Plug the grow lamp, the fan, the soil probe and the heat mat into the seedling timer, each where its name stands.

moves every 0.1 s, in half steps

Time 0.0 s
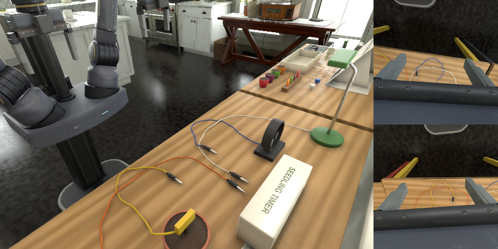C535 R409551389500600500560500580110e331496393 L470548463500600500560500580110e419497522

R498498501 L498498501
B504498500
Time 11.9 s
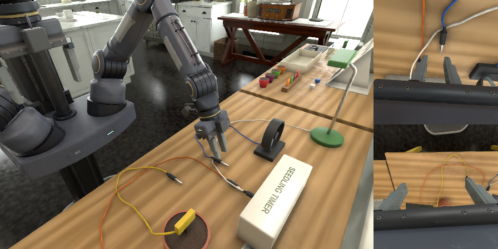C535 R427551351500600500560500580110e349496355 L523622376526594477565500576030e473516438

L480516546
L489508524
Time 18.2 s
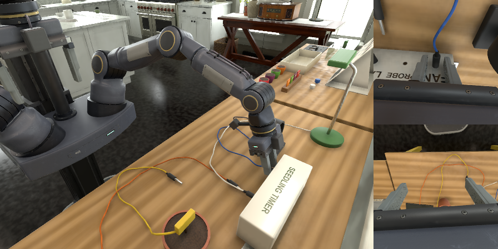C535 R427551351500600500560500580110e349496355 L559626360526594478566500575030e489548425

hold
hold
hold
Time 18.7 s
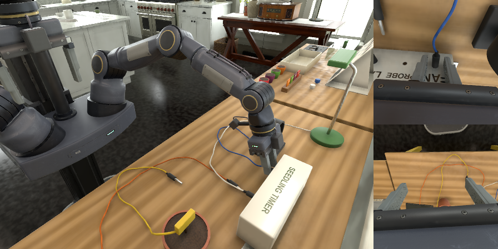C535 R427551351500600500560500580110e349496355 L559625361526594478566500575030e489546426

L460454512
L435458513
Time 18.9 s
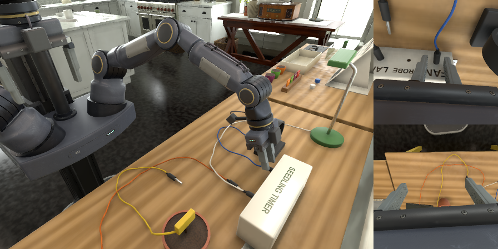C535 R427551351500600500560500580110e349496355 L557622361526594477566500575030e487540428

L411468510e466424529
L398480504
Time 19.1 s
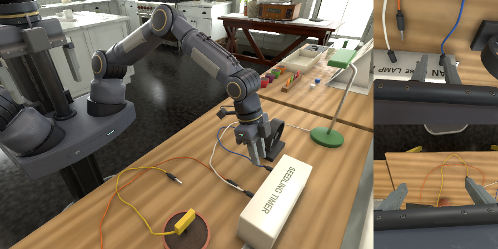C535 R427551351500600500560500580110e349496355 L547617363526594477566500575030e484532431

L391488501
L391492501
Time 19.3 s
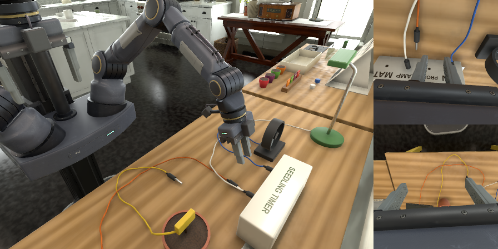C535 R427551351499600500560500580110e349496355 L536616363526594477566500575030e479525432

L395498503
L392502503501498502500
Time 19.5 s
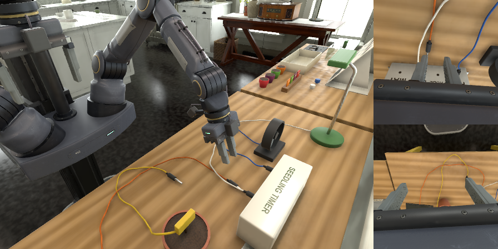C535 R427551351499600500560500580110e349496355 L526615363526594477566500575030e474519433

L392508503
L392514503
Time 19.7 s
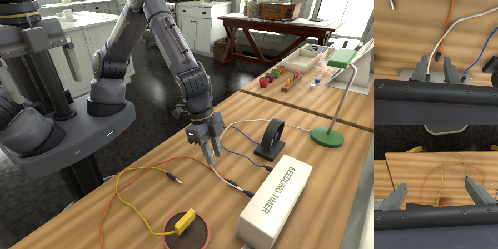C535 R427551351499600500560500580110e349496355 L514616363526594478565500576030e469515432

L395518503
L395522503
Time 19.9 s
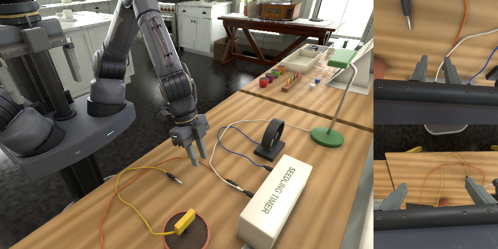C535 R427551351499600500560500580110e349496355 L506618363526594478565500576030e463512430

L404522502
L413522501
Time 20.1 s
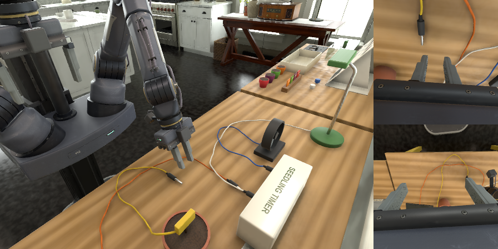C535 R427551351500600500560500580110e349496355 L494621363526594478565500576030e458510428

L432518501
L453512501
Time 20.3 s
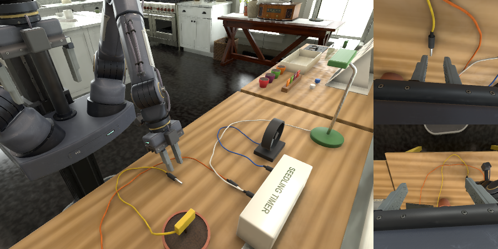C535 R427551351500600500560500580110e349496355 L486623363526594478565499576030e453508425

L476506503
L491502504
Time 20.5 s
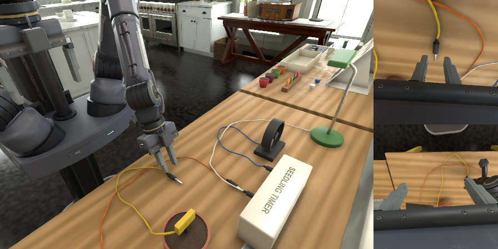C535 R427551351500600500560500580110e349496355 L483623363526594478565499576030e452508424

L498500501498500501500
hold
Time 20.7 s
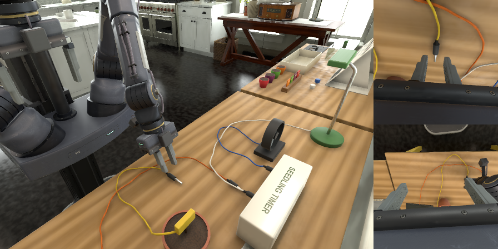C535 R427551351500600500560500580110e349496355 L483624363526594478565500576030e452508424

hold
L502514499
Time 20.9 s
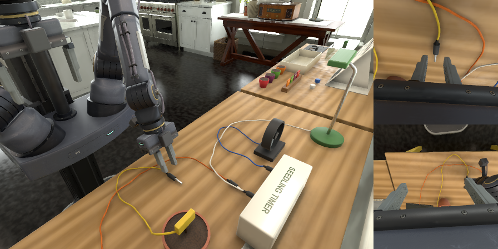C535 R427551351500600500560500580110e349496355 L483624363526594478565500576030e452508424

L503530498500498500500
L503538498
